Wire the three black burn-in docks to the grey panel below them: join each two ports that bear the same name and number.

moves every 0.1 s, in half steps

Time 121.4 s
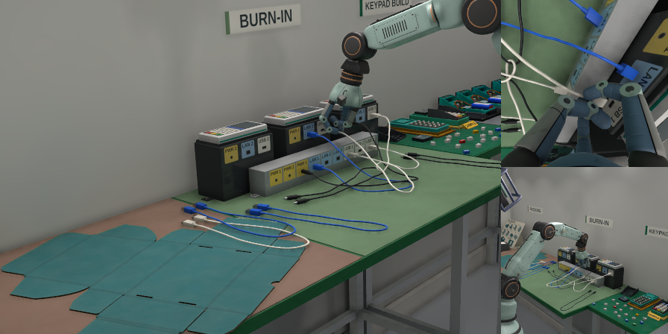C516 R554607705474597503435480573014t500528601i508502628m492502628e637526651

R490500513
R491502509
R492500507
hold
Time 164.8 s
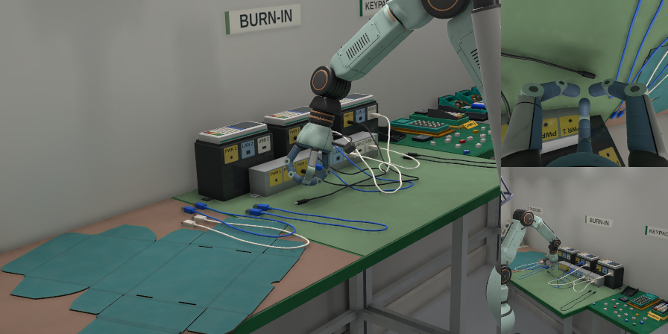C516 R526621641470594483418465454016t500484633i514507633m486508632e604513612

hold
R500500500
hold
Rt500506504
Rt500505505
Rt500512496
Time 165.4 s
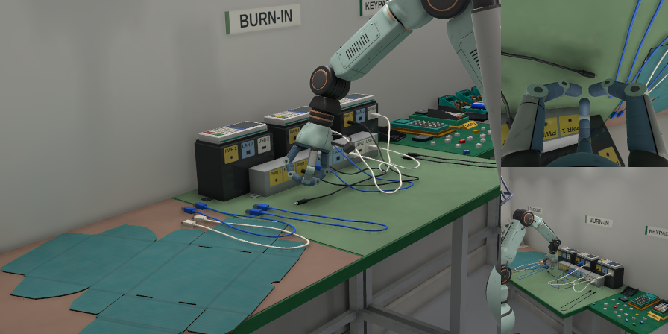C516 R526621641470594483418465454013t500488636i514507633m486508632e604513612

Rt500514492
Rt500514492
Rt500513491
Rt500512490
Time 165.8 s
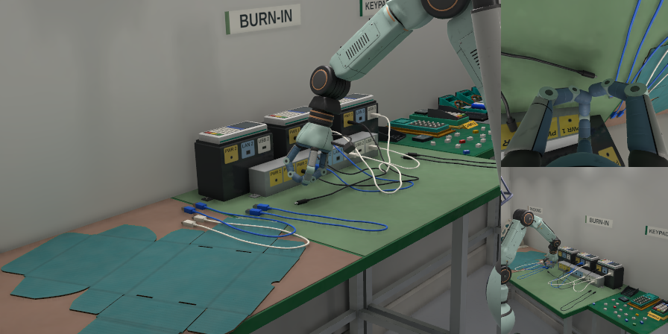C516 R526621641470594483418465454008t500505627i514508633m486508632e604513612

Rt500512490
Rt500511489
Rt500510489
Rt500509488
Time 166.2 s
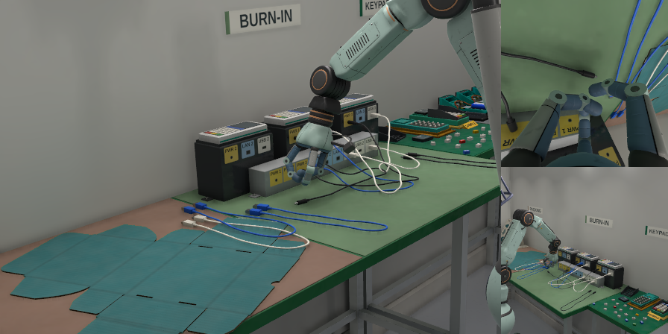C516 R526621641470594483418465454018t500519613i514507633m486508632e604513612

Rt500508488
Rt500506491
hold
R505508498500498500500
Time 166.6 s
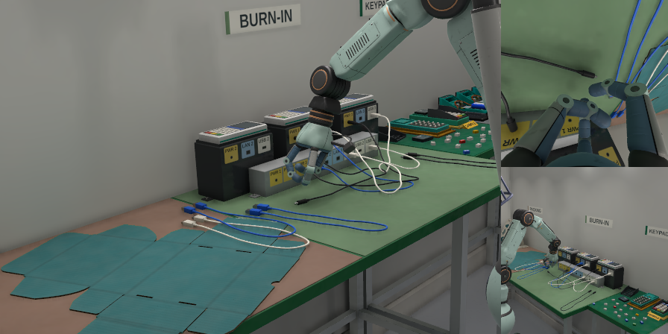C516 R526621641470594483418465454024t500528601i514507633m486508632e604513612

R511518496
R512524497501496498500
R512524497501494498500t500500501
R512526494
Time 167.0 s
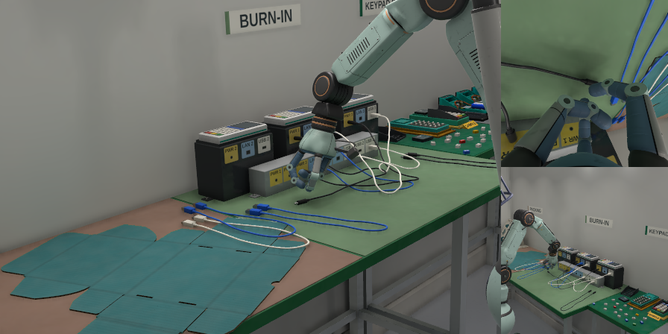C516 R528625640471594482420466451024t500528601i514507633m486508632e603514612

R509524495500496500500t500499498
R504520497t500499498
R501518498t500499498
R499516497
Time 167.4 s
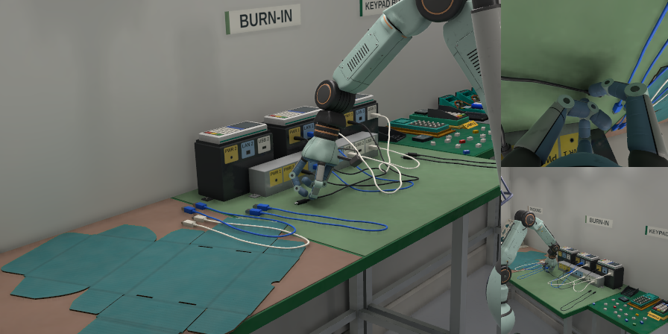C516 R530630639471594482421466450023t500527599i514507633m486508632e602515614

R498512499
R498506499
R498504499t500501501
Rt500501502
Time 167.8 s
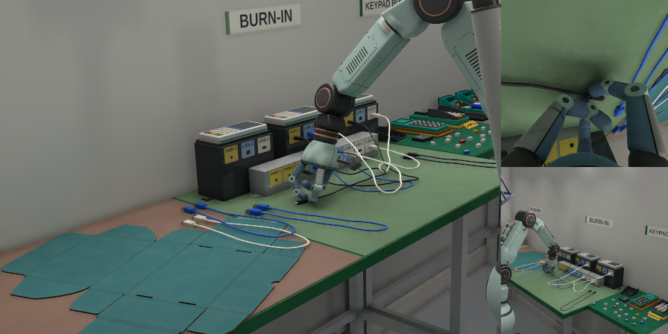C516 R529632639471594482421466450023t500527599i514507633m486508632e601516614

Rt500501502
Rt500500501
Rt500499498
Rt500499498i495498501m505497501
Rt500499498i494497500m506496499
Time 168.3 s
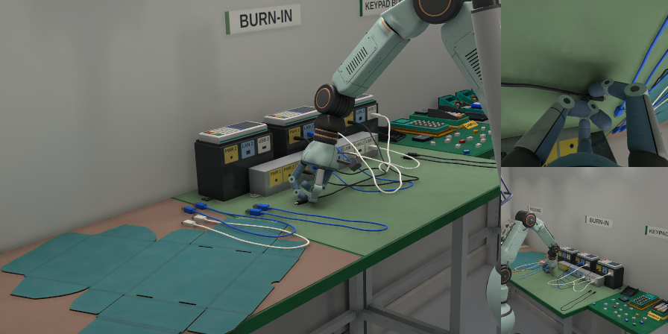C516 R529632639471594482421466450022t500527599i513507633m487508633e601516614

Ri491496494m508495494
Ri492495493m508495493
Rt500500501i492496493m509496493
Rt500501501i491497493m509498493
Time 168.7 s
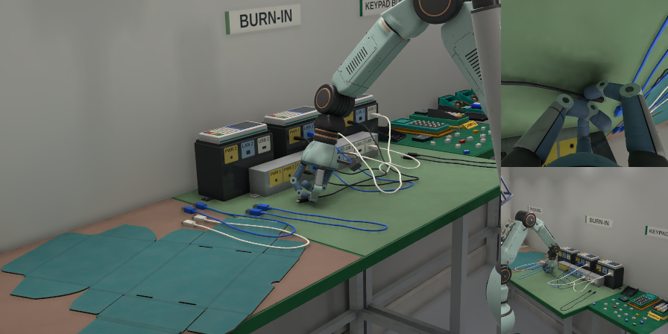C516 R529632639471594482421466450014t500527598i509503630m492502630e601516614

Rt500501502i490499493m510500493
Rt500501502
hold
Rt500499498i492499495m508500495
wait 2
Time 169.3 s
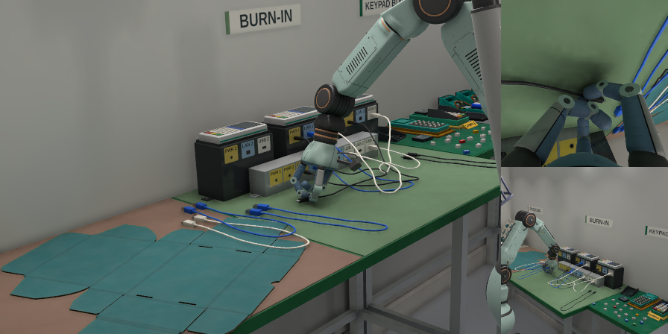C516 R529632639471594482421466450014t500527599i509502630m492502629e601516614

R500486500
R500470500
R498460499500508500500
R498462499501516498500
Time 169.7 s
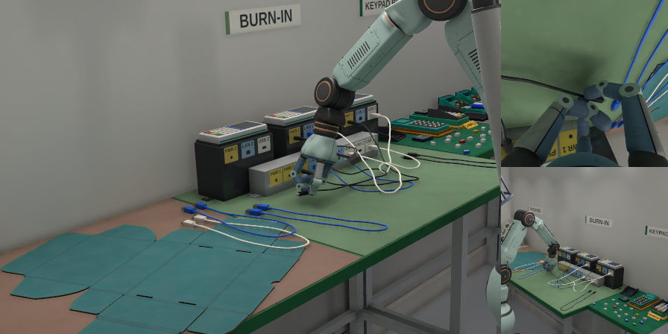C516 R529627639471594483419466452014t500527598i509502630m492502629e603514612

R500472500501526498500
R500482500500532500500
R498486499500534500500
R497486501501534498500
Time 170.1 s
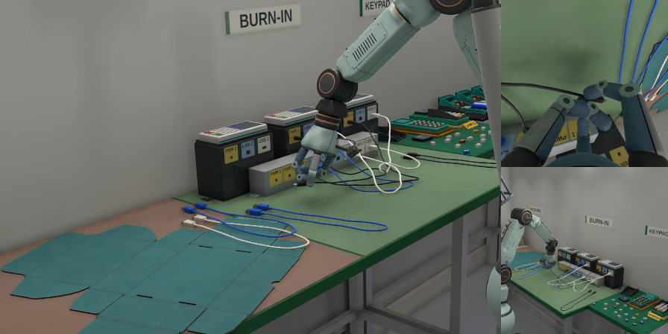C516 R529622639468594490410467471013t500527598i509502630m492502629e607511609

R498488499501534498500
R498488499501536498500
R497488501501536498500
R496490503501536498500
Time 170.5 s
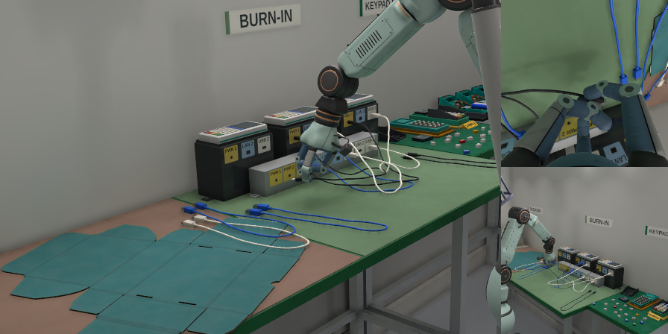C516 R529619639468595498405468495014t500527598i509502630m492502629e609509606

R496492505501536498500
R495494506500536500500
R493498506500536500500
R491504505501534498500
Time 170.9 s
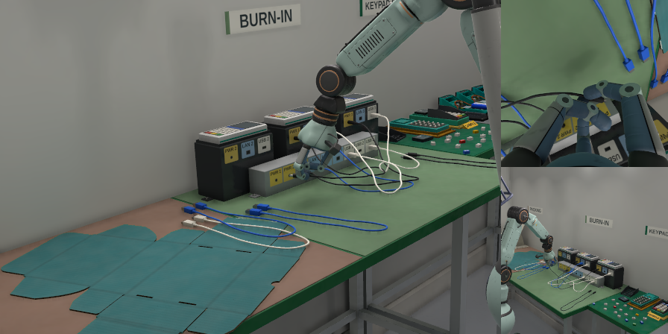C516 R527618641469595507407469520013t500527598i509502630m492502629e609509605

R490506506501534498500
R492506507500536500500
R492506507498536499500
R493508506499536497500
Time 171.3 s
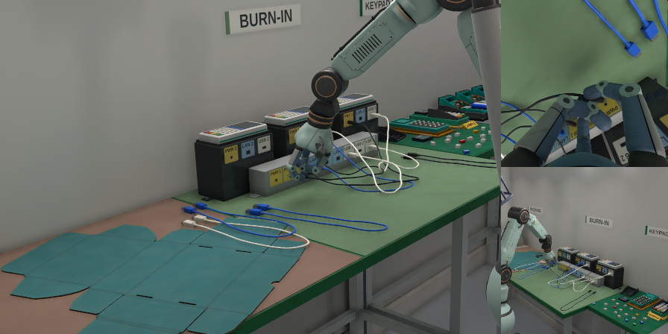C516 R526619642473595514415470544014t500527598i509502630m492502629e607510605

R493508506501536498500
R492508507500534500500
R489512510500530500500
R485518513500522500500
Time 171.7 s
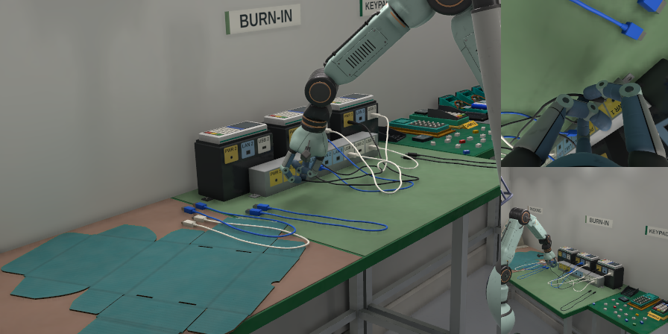C516 R524622644478596520428471563014t500527598i509502630m492502629e603512606

R484516515500512500500
R490514513
R494508508
hold
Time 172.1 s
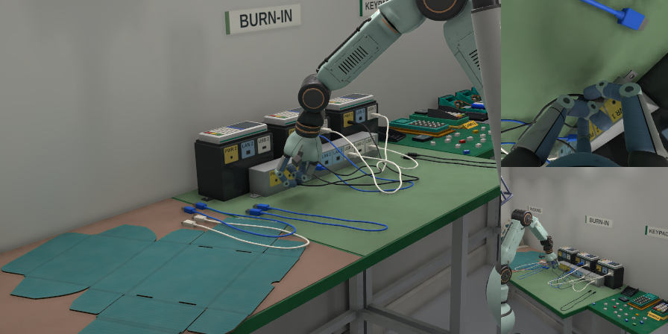C516 R522625647480596521432471567013t500527598i509502630m492502629e599514608

hold
hold
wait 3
R489502510497504501500
R480504519496508500500
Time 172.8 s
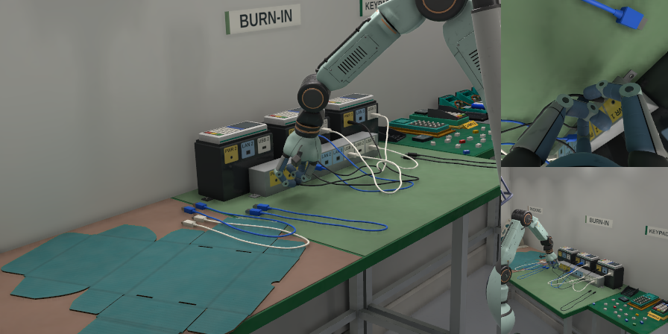C516 R521625648479596521433471568014t500527598i509502630m492502629e598515608

R482504520
R487502514
R489498510
R491498509
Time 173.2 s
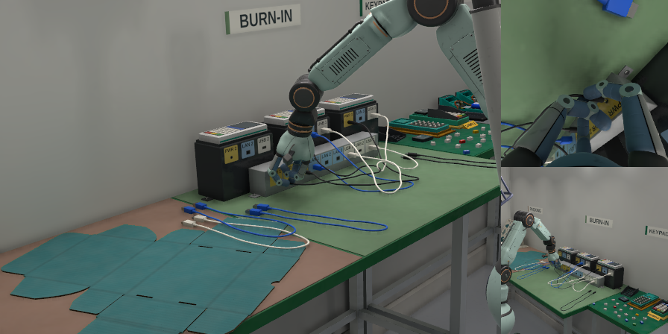C516 R517625651480596520434472570013t500527598i509502630m492502629e595517610

R495500506
R496500503
hold
hold
hold
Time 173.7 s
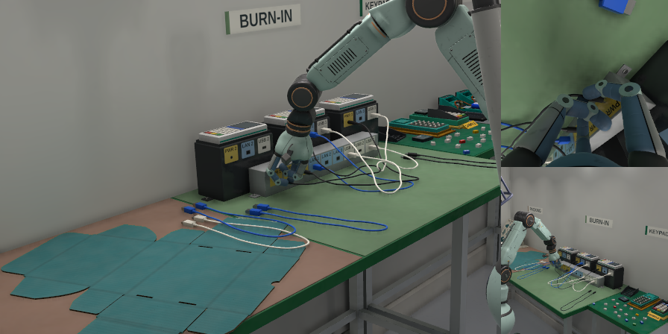C516 R517625652480596520434472570013t500527598i508501629m492501629e595518610

R494500504
R491500509
R488500512
R488498512500498500500
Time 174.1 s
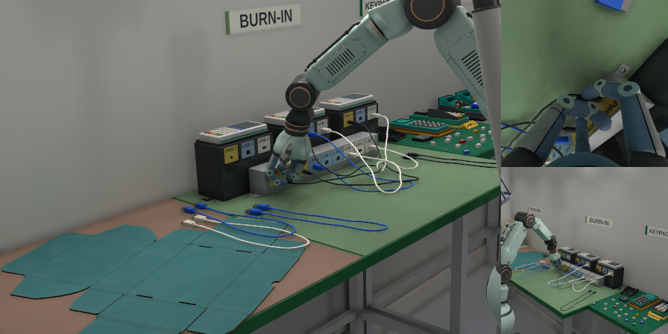C516 R516625653480596520434472570013t500527598i508499628m491499628e594518611

R488500512
R485500513502498501500
R483500516502498501500
R483500516500498500500
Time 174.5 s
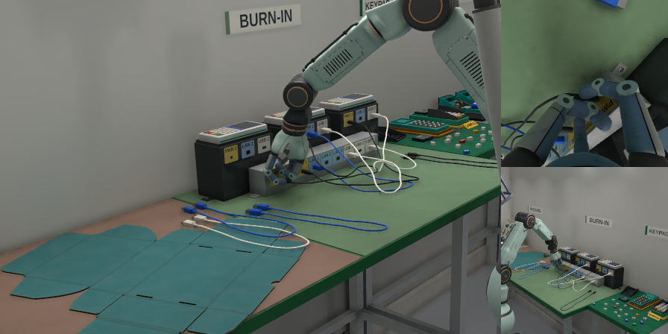C516 R514625654480596520433472569015t500527598i509495626m491495626e593519612

hold
Rt500501501m505504499
Rt500501502
Rt500501502
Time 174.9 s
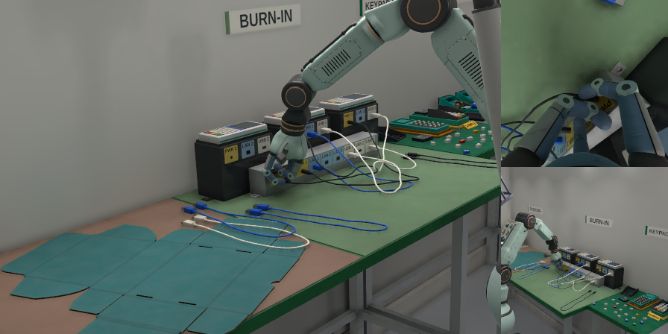C516 R514625655480596520433472568016t500528600i508495626m491494626e592520612

R492500507
R496500505t500499498i496504499m506505499
R499498502
R502498496
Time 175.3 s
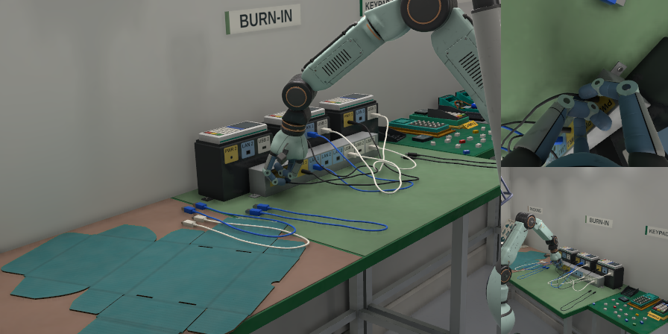C516 R514625655480596520433472568015t500527598i509496627m491495626e593520612

R505498494
R506498492i495502498m506503498
R506498492t500500501m506501497
Rt500501501
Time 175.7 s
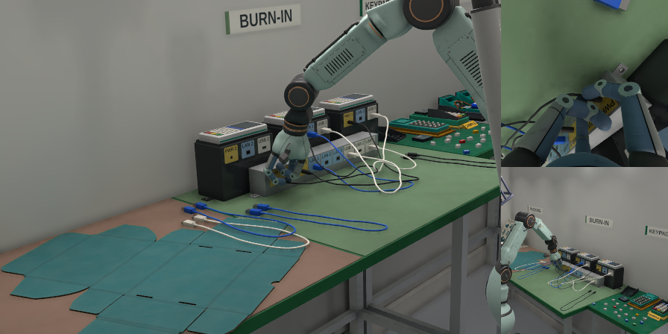C516 R515625654480596520433472568014t500527599i508500629m491500629e594519611

R504500497t500501502i495499496
Rt500501502i495500496m506499496
hold
R502498496t500490512i502505504m498505504
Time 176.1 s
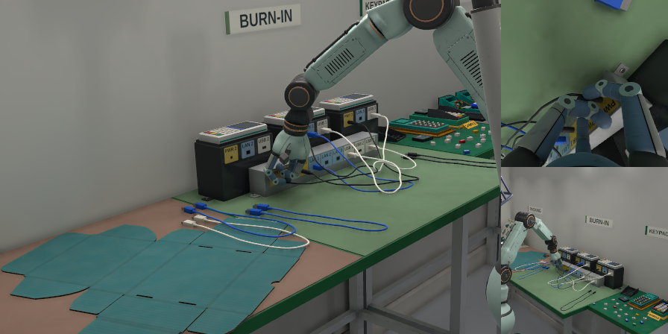C516 R515625653480596520433472568014t500528601i509501629m491501629e594519611

R503486495t500463529i507508505m493508505
R503472493500498500500t500459529i507509505m493509505
R502452486499494502500i505505502m495507503
R498438471498490504500t500486506i501501500m499502500
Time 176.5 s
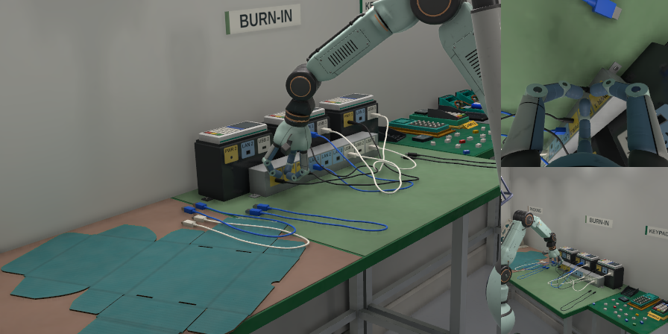C516 R516617651479596519431472567017t500487632i515510634m485510634e597516609

R481446447498482508500i499499499m501499499
R466466426498476510500
R460496421495474511500i499499499
R462520431493476510500
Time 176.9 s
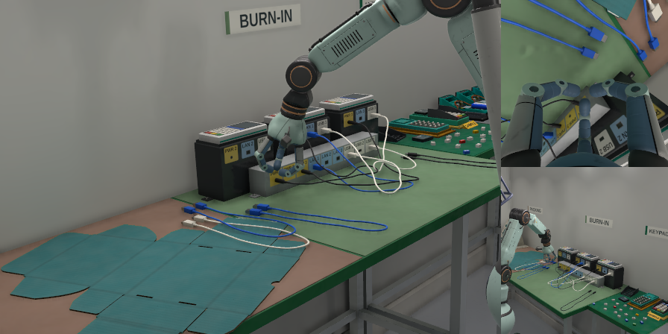C516 R509612636469594512423468555017t500484633i514508633m486509633e601513605

R473538454495482506500
R485546475497488505500
R495538491
R499524497
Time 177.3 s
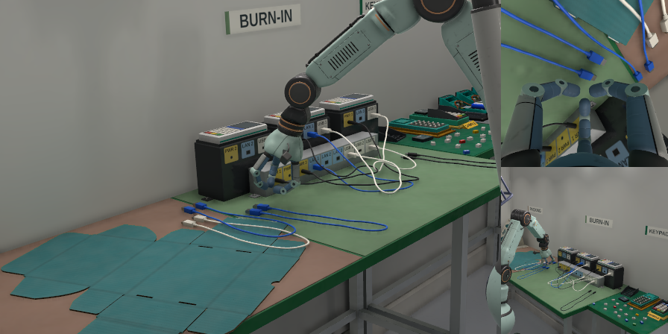C516 R506620631466594508420466549017t500484633i514508633m486509633e597515605

R500512500
hold
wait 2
Rt500505505
Rt500509501
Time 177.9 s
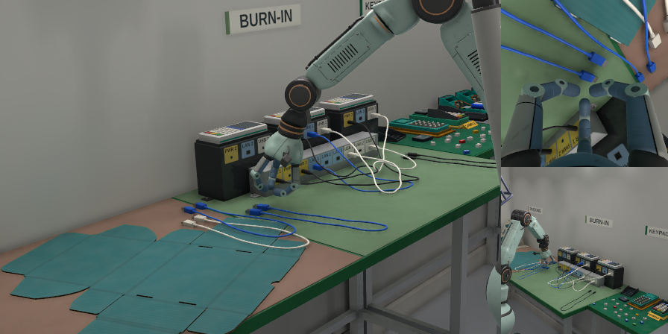C516 R505621631466594508420466550016t500485634i514508633m486509633e596515606

Rt500514493
Rt500514492
Rt500513492
Rt500512491
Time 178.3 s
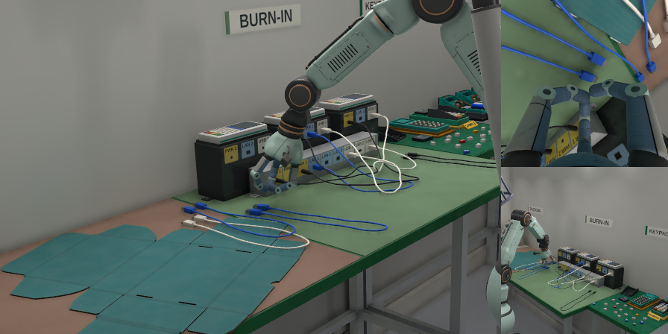C516 R505621631466594508420466550007t500502628i514508633m486509633e596515606

Rt500512490
Rt500511489
Rt500510489
Rt500510488
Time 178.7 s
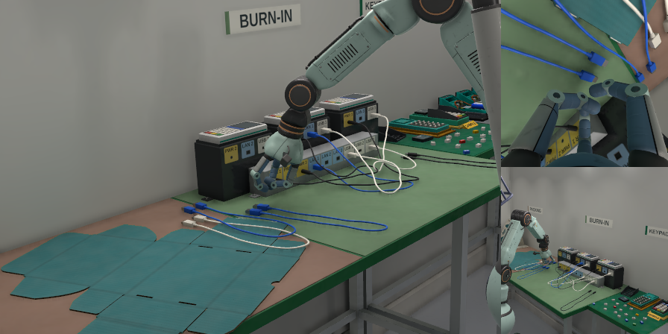C516 R505621631466594508420466550017t500517614i514508633m486509633e596515606

Rt500509488
Rt500508489
R501502498
R503508495
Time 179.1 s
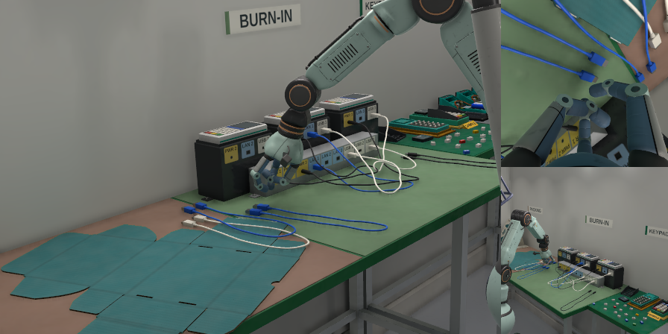C516 R506621631466594508420466550024t500527601i514508633m486509633e596515606

R502514490
R504520486
R506524483t500500501
R504524486
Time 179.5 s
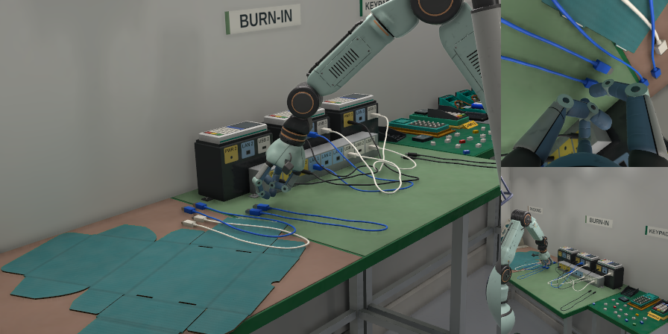C516 R506626628466594508420466549024t500528600i514508633m486509633e595516605

R502522490
R501520494t500500498
R497518496
R496514500
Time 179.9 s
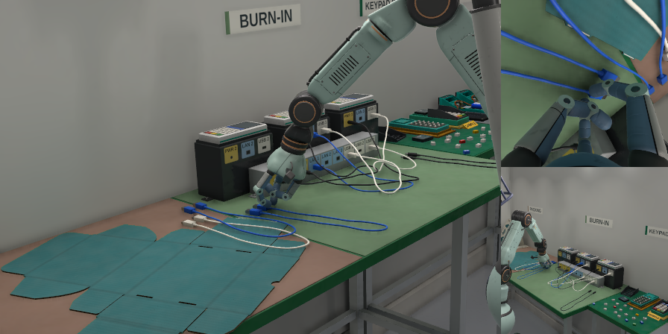C516 R506630626466594508420466549024t500528599i514508633m486509633e593517605

R496510500
R497506501
Rt500500501
R499502502
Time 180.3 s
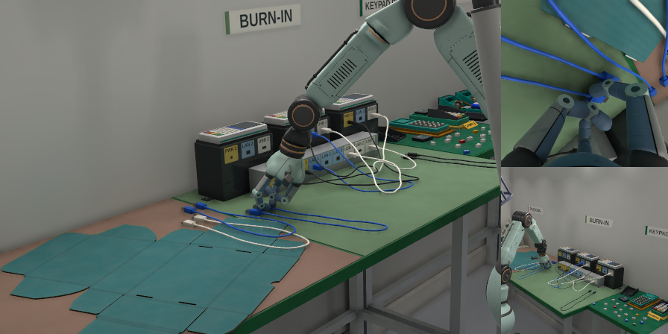C516 R506631627466594508420466550024t500528599i514508633m486509633e592518606

Rt500500501
Rt500500502
Rt500500501
Rt500500498i495497501m505497501
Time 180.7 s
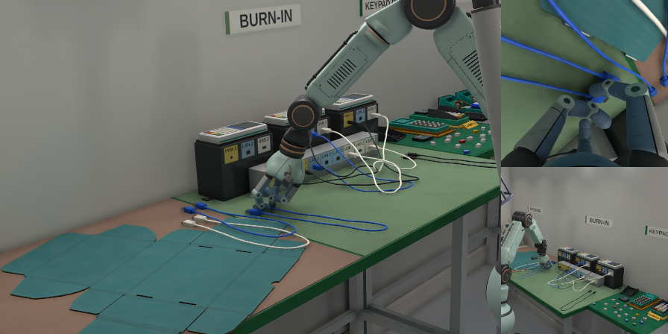C516 R506632627466594508420466550024t500528601i514508633m486509633e592518606

Ri495497500m506496499
Rt500499498i492495494m508495494
Ri492495493m508495493
Ri492495493m508496493
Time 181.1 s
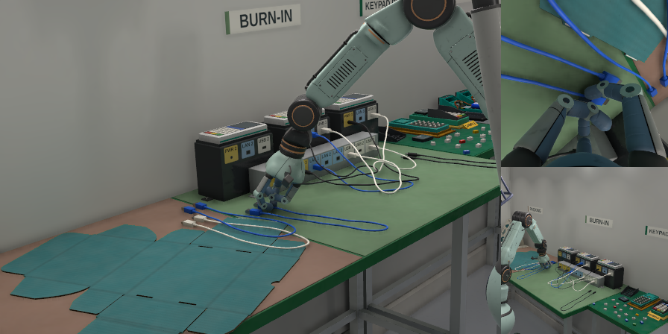C516 R506632627466594508420466550014t500527598i509503630m491503630e592518606

Rt500500501i491497493m509497493
Rt500501501m510499493
Rt500501502i491499494
Rt500501502m509500494
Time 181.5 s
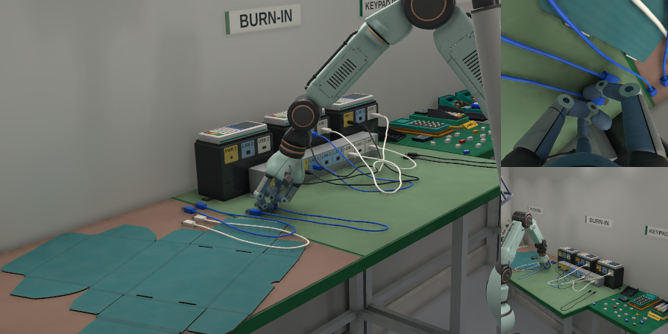C516 R506632627466594508420466550014t500528600i508502629m492502629e592518606

hold
hold
R500484500
R502466501
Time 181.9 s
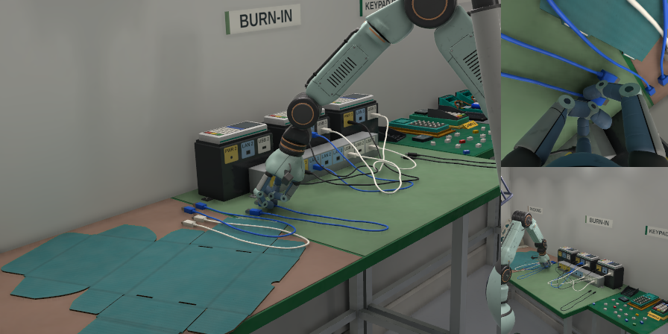C516 R506629627466594508420466550014t500528601i508502629m492502629e592518606

R505442503
R515424510498502499500
R536424526498506499500
R560438542498508499500
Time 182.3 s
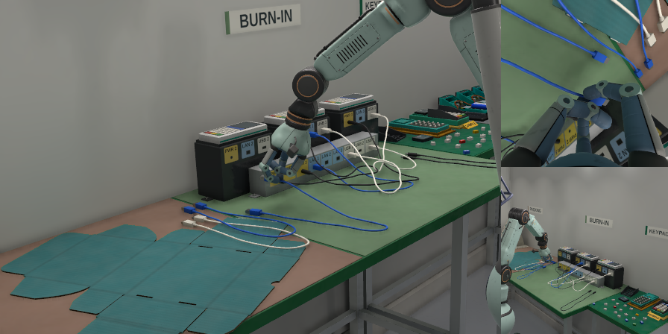C516 R512615630466594508421467552014t500528601i508502629m492502629e602512604

R576460549498508499500
R586480556496508498500
R588494557496508498500
R590498558498508499500
